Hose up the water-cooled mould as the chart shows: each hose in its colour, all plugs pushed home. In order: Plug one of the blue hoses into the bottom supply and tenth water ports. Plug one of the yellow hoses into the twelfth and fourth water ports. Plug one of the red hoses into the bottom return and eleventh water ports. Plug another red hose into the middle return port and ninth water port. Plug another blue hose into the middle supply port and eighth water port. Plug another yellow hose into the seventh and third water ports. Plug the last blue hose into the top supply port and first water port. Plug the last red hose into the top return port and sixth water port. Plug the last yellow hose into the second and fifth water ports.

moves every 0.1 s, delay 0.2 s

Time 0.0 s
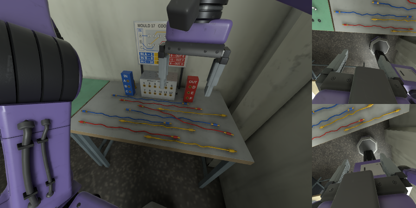C541 R516537304500600500595500470094e570516249 L412536342500600500595500470094e459516282 E518541

hold
R500498500 L500498500
R500492500e500492500 L500492500e500492500
R500484500e500484500 L500484500e500484500
R500475499e499476500 L500475500e499476500
R500467499e496472499 L500467499e496471499
R500467499e497470499 L500467499e497470499
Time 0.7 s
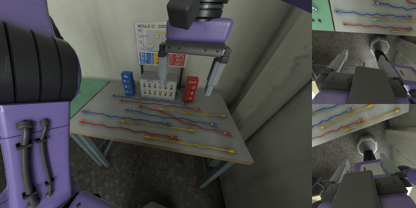C541 R516537304500600500595500470094e570516249 L412536342500600500595500470094e459515282 E518541

R500467500e497470499 L500467499e497470499
R500470500e499471499 L500470500e499471500
R500471500e500471500 L500471500e500471500
R500472500e501471500 L500472500e500471500
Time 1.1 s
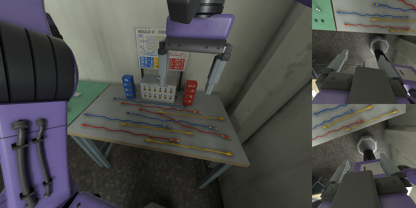C541 R516536304500600500595500470094e569516249 L412535342500600500595500470094e458515282 E518541

R500471500e500471500 L500471500e500471500
R500472500e501471500 L500471500e501471500
R500473500e502471501 L500472500e502471500
R500477500e505473502 L500477500e506473501
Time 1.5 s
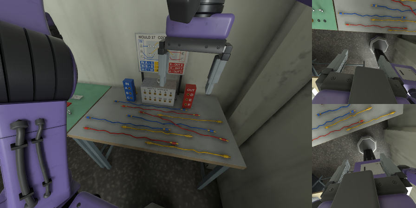C541 R516535304500600500595500470094e569516249 L412535342500600500595500470094e458515281 E518541

R501485500e505481502 L501485500e505481501
R501492500
hold
L500499500
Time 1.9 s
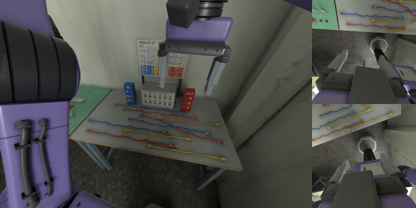C541 R516537304500600500595500470094e570516249 L412536342500600500595500470094e459516282 E518541

hold
hold
hold
hold
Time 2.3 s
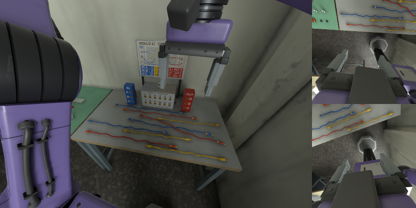C541 R516537304500600500595500470094e570516249 L412536342500600500595500470094e459516282 E518541

L501500500
L502504502499500500500
L505510504498500499500
L509518507496499498500e502502504
L514526510494499498500e502503505
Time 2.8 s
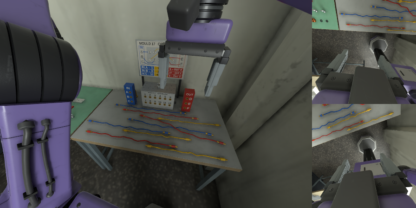C541 R516537304500600500595500470094e570516249 L412536342500600500595500470094e459516282 E518541

L518535512492499498500e503504506
L523544514490499497500e505506508
L528553513488499497500e506507510
L534562512486499498500e507508511
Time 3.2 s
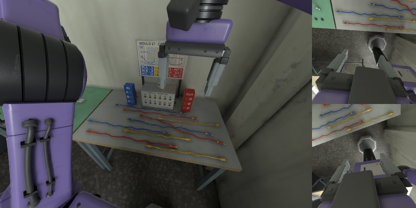C541 R516537304500600500595500470094e570516249 L416543345502600494596497471094e460517283 E518541

L539570508484499499500e509509512
R500500500 L544578503482500500500e509511512
L548585497481502500500e509512514
L551592493482504498500e505512516
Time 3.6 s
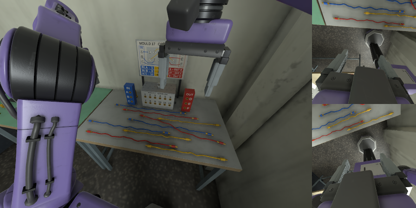C541 R516537304500600500595500470094e570516249 L425562349504598480596490473094e462519287 E518541

L553598493486507493500e496511519
L554600497493509485500e484510522
L555596503501509478500e474510523
L555589509508507473500e467510524
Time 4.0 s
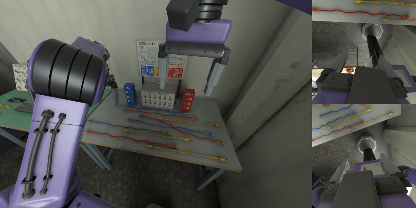C541 R516537304500600500595500470094e570516249 L439586349505593463595485473094e464523292 E518541

L557582512514503471500e462512524
L558575513517499471500e460513523
L559568512519496473500e459516522
L558561512520493476500e458518521
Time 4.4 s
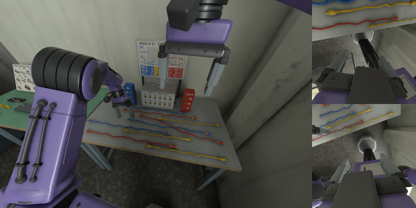C541 R516537304500600500595500470094e570516249 L458619350525589463585461464094e455527299 E518541

L555553512521491479500e456520519
L551545511522490483500e455522517
L545536511522488486500e455523514
L539528511522487490500e454525512
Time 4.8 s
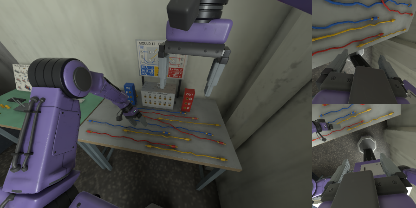C541 R516537304500600500595500470094e570516249 L476640354550584481574447458094e443532307 E518541

L531521511521486494500e454526509
L524515510519486498500e454528507
L515509510518485502500e455528504
L507504509516485505500
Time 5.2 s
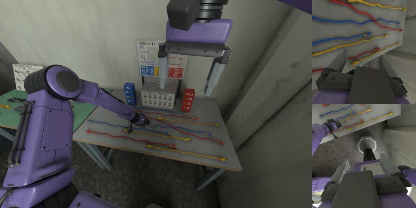C541 R516537304500600500595500470094e570516249 L489650356561579504572447455094e430540311 E518541

L499499508514485507500
L492496505512486510500e459529495
L486493504510487511500e461528493
L481491501507487512500e463528491
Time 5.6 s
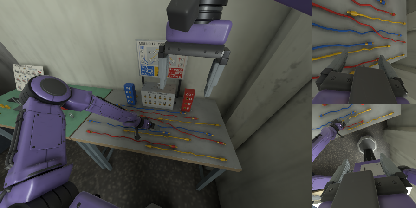C541 R516537304500600500595500470094e570516249 L494653360556577530580458458094e417548312 E518541

L476490499505488513500e466525490
L473489497503489514500e469524489
L470489495501490514500e472522488
L469489493500490513500e474520487
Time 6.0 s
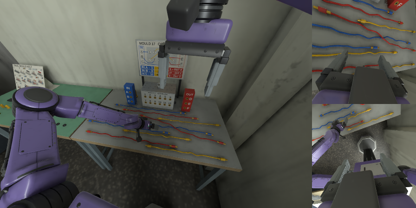C541 R516537304500600500595500470094e570516249 L490650360541580544590472467094e405556309 E518541

L469489491499491513500e479518488
L470489490498492512500e481515488
L472490490497493511500e484513489
L474492489496494509500e485512489
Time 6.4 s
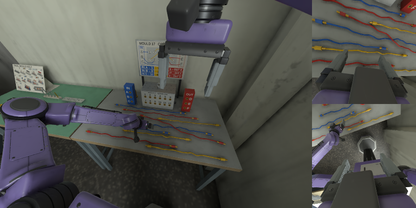C541 R516537304500600500595500470094e570516249 L480647359525584549596485476094e396563305 E518541

L477493490496495508500e487510490
L480494491497496507500e491507492
L484495493498496506500e493506494
L489496494498497504500
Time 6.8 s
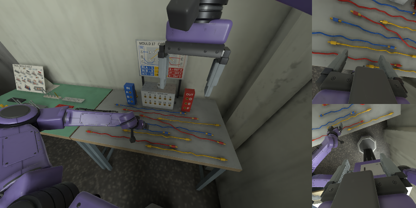C541 R516537304500600500595500470094e570516249 L472644355513587547598495483094e391567302 E518541

L493498496
hold
hold
hold
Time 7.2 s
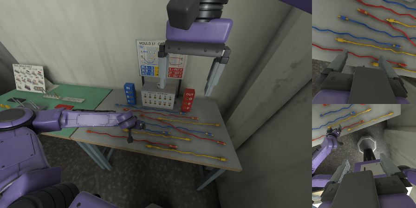C541 R516537304500600500595500470094e570516249 L468642353507589545599499487094e389569300 E518541

hold
R503501501
R511505507502502499500
R528512518504505497500
R549523532506508494500
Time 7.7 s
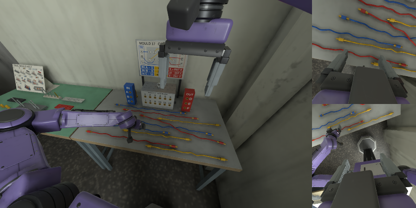C541 R516537304500600500595500470094e570516249 L467642353506589545599500487094e389569300 E518541

R572536544509511491500
R594551552511514488500e552520504
R611566553512515486500e563529503
R623581549513514484500e570538499
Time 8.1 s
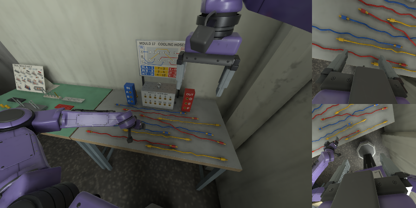C541 R528543312505600505593497463094e577518250 L467642353506589545599500487094e389569300 E518541

R627597540513512484500
R623610527512508485500
R610619512512504487500 L500499499
R591624495511500490500
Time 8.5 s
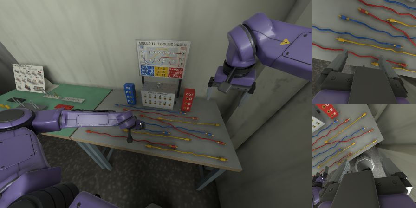C541 R564566328522596516585489448094e598529250 L467642353506589545599500487094e389569299 E518541

R568623481510496494500e557564464
R543617469509494499500
R506504497500500500500 L505498498
hold
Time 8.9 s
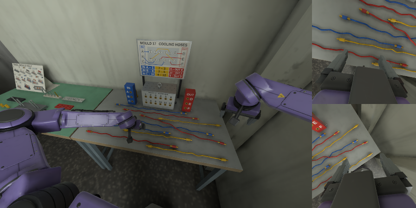C541 R592595331534591525581485444094e617543244 L468643353507589545599499487094e391569299 E518541

hold
hold
R502503500
B500500502
B500500510
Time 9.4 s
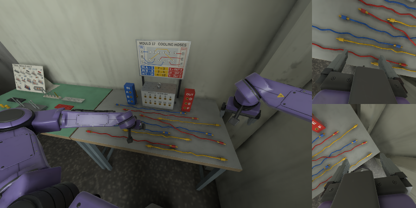C541 R591595331534591525581485444094e615543245 L467642353506589545599500487094e389569300 E518541

B500500523
L500500500 B500500536
R498500501 B500500548
R496499501 L497500500 B500500558
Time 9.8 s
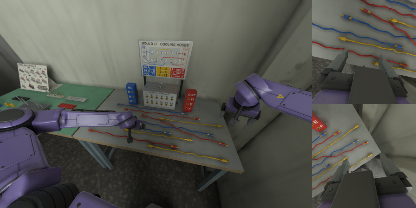C541 R591596331533591525582485444094e614543245 L467642353506589545599500487094e388569300 E518541

B500500566
B500500571
R500500500 L499500499 B500500575
B500500577
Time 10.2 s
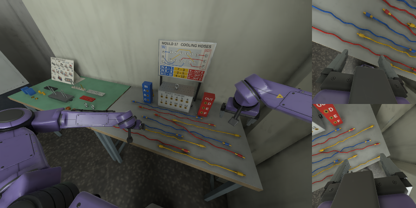C541 R591596331533591525582485444094e614543248 L467642353506589545599500487094e387569296 E518541

R499500500 B500500577
L499500500 B500500573
B500500567
B500500559
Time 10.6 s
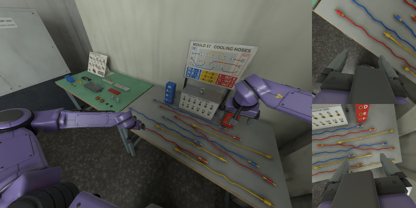C541 R591596331533591525582485444094e614543245 L467642353506589545599500487094e388569299 E518541

B500500550
R502500499 L502499500 B500500538
B500500525
R502500499 B500500512
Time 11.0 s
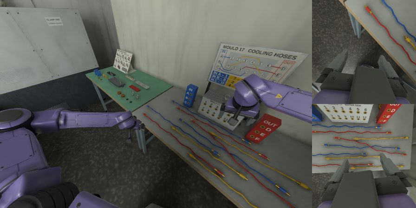C541 R591596331534591525582485444094e615543245 L467642353506589545599500487094e389569299 E518541

R503500498 L502500500 B504500503
B514500500
B528500499
R501503505499500500500 L502502504 B540500499
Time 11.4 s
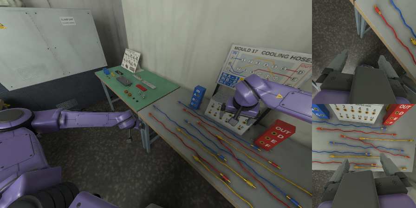C541 R591596331534591525582485444094e615543245 L467642353506589545599499487094e389569300 E518541

B550500499
B558500500
B563500500
B564500499
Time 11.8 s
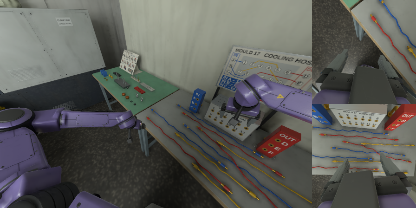C541 R591596331534591525582485444094e615543245 L467642353506589545599500487094e389569300 E518541

B563500499
B559500500
B552500500
B543500500
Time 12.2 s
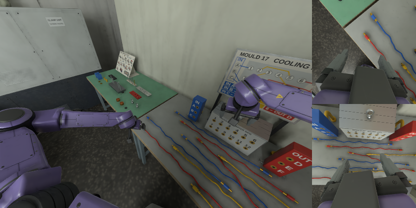C541 R591596331534591524582485444094e614543245 L467642353506589545599500487094e389568300 E518541

B531500500
B518500500
R499497495 B507500497
B501500489
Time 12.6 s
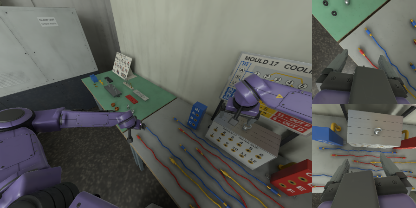C541 R591596331533591524582485444094e614543243 L467643352506589544599500487094e389568298 E518541

B499500475
R502500499 B499500460
L503500501 B500500447
R504501500 B500500438
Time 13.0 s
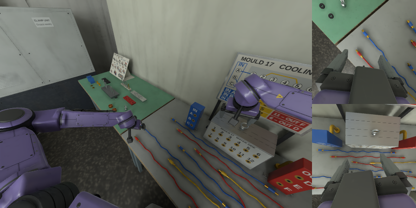C541 R591596331534591524581485444094e615543245 L468642353506589545599499487094e390569300 E518541

L503500500500501500500 B500500431
B500500427
B500500426
B500500429
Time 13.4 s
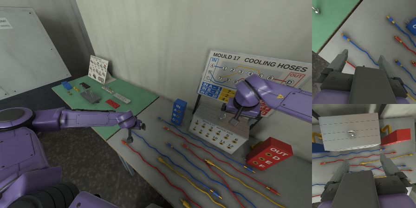C541 R592596331534591524582485444094e614543244 L468642353506589545599500487094e389568299 E518541

B500500435
B500500444
L499500500 B500500455
B500500468
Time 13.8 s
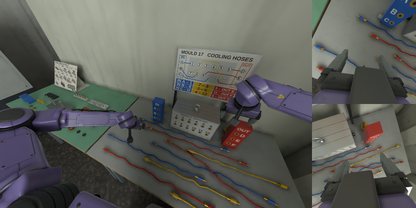C541 R592596331534591524582485444094e615543244 L468642353507589545599500486094e389568300 E518541

R498500500 L498500500 B500500483
L497500500
R497500501 L497500500500499500500
hold
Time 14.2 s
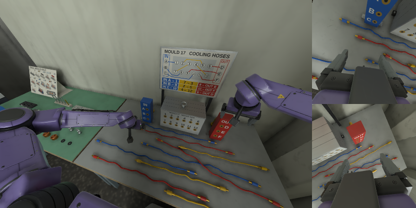C541 R592596331533591524582485444094e614543245 L468642353507589545599500486094e389568300 E518541

hold
hold
R501500500
hold
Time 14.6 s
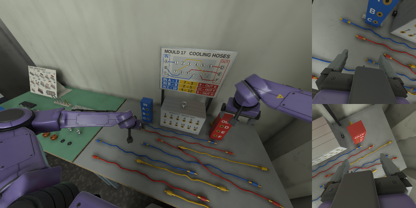C541 R591596331534591524582485444094e615543245 L467642353506589545599500487094e389568300 E518541

hold
hold
hold
hold
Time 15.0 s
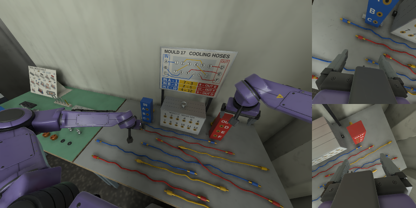C541 R591596331534591524582485444094e615543245 L467642353506589545599500487094e389568300 E518541

E492505
E470519
E445535
E431543
E439538
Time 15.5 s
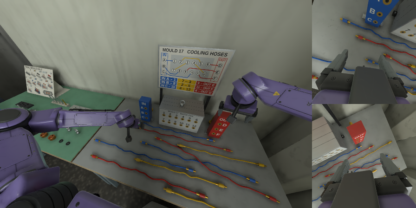C542 R588595334533591525583485447094e614542249 L463642352505589545600500490094e386568296 E516542

hold
hold
hold
hold
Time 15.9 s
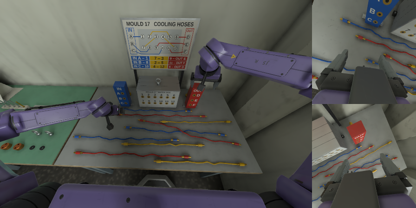C551 R558592355525591533594485470094e605539279 L433638340493589545599500516094e373565267 E501551

hold
hold
hold
R500506501500503501460 L497502503500497500460
R500513503500506501460 L493505507500493499460
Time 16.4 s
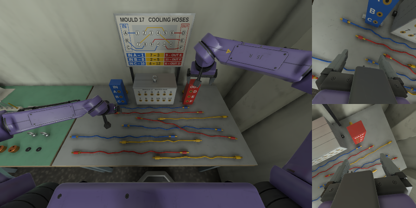C552 R555592356525591533595485472094e604539281 L430638339492589545598500518094e372564264 E500552

R501525506501510502460 L487508512500487499460
R502534508501514503477 L482511517499482498471
R502542510502518503500 L478514521499478498500
R502547511502520504500 L476515523500476497500
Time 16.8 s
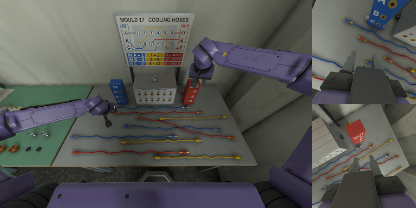C552 R555595357525591532593486467033e603540283 L429639341490589544597499524049e373564266 E500552

R502549512502521504500 L475516523500476497500
R502550512503521504500 L475516523500475497500
R502550512503521504500 L475516523500475498500
R502551511504521504500 L475515523501475498500
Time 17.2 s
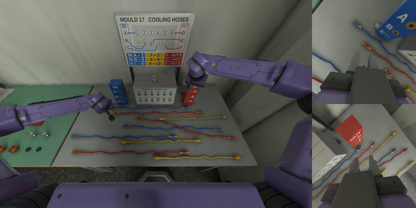C552 R556611361528592528584490446031e601545288 L421644348481590539587496550029e375564270 E500552

R502551511504521504500 L476516523501475498500
R502550512504521503500 L476516523501475497500
R502550511504522503500e488531517 L475516523501475497500
R501550512504521503500 L475516523502475498500
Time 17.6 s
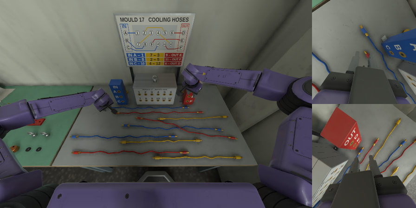C552 R557627365531592524569496428031e598553294 L413650356474591533570494571029e379566276 E500552

R501551511504521503500 L475516523502475498500
R502550512504521502500 L476515523502475498500
R502549511504521502500 L476515523502476498500
R502546510504520502500 L477515522502476498500
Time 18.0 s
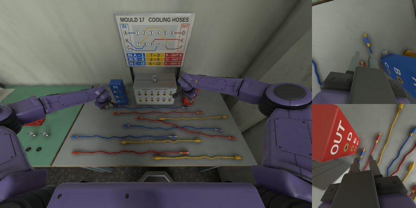C552 R557643368533592520551501414031e594562299 L405655363468591526548491587029e383568282 E500552

R501539509504517502500 L480513520502479498500
R501531507504513501500 L483511516502483499500
R501521505503509501500 L488507511502488499500
R500514503502506500500 L492504507501492500500
